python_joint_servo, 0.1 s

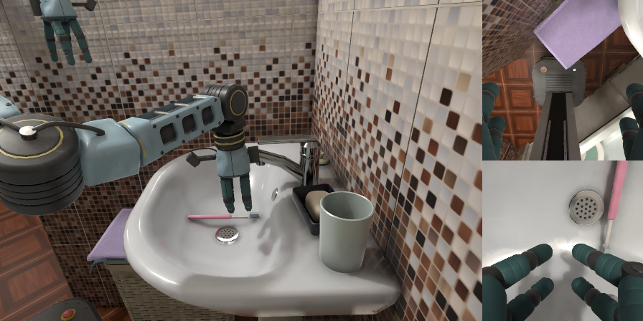R joints 26 61 -23 86 -120 91 141, 473 -469 828, 5 -5 -100, 69 73 0, 17, tips 19 -17 130, 19 16 130, -19 17 130, -19 -17 130. L joints 151 7 -117 98 150 -75 157, 347 -29 1120, 0 0 -100, 0 -100 0, 112, tips 19 66 131, 19 -66 131, -19 -66 131, -19 66 131. Torso joints 672. Camera 116 -866 1186, 61 66 -44, 71 -70 -5
right.servo_j([0.447, 1.066, -0.397, 1.505, -2.088, 1.588, 2.453])
right.gripper.move(0.017)
right.move_thumb(0.019, -0.017, 0.130)
right.move_index(0.019, 0.016, 0.130)
right.move_middle(-0.019, 0.017, 0.130)
right.move_ring(-0.019, -0.017, 0.130)
left.servo_j([2.637, 0.121, -2.047, 1.716, 2.624, -1.316, 2.739])
left.gripper.move(0.112)
left.move_thumb(0.019, 0.066, 0.131)
left.move_index(0.019, -0.066, 0.131)
left.move_middle(-0.019, -0.066, 0.131)
left.move_ring(-0.019, 0.066, 0.131)
torso.move(0.672)

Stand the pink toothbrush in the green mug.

right.servo_j([0.559, 0.911, -0.481, 1.386, -2.152, 1.626, 2.495])
right.gripper.move(0.024)
right.move_thumb(0.019, -0.020, 0.131)
right.move_index(0.019, 0.020, 0.131)
right.move_middle(-0.019, 0.020, 0.131)
right.move_ring(-0.019, -0.020, 0.131)
left.servo_j([2.638, 0.121, -2.047, 1.718, 2.625, -1.315, 2.740])
